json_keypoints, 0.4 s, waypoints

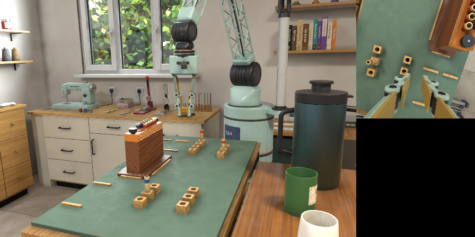R 572 157 205, 1 -1 -100, 71 -71 2, 30. Base. Camera 1356 1271 453, -54 -81 -20, -83 56 -3
{"arm": {"points": [571.3, 158.4, 325.0, 554.8, 174.4, 204.6, 589.8, 139.2, 205.4]}, "base": [0.0, 0.0, 0.000]}

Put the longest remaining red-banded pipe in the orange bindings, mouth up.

{"arm": {"points": [469.8, 134.3, 278.7, 447.1, 145.0, 158.8, 488.4, 117.5, 158.7]}, "base": [-0.1, 0.2, 0.000]}
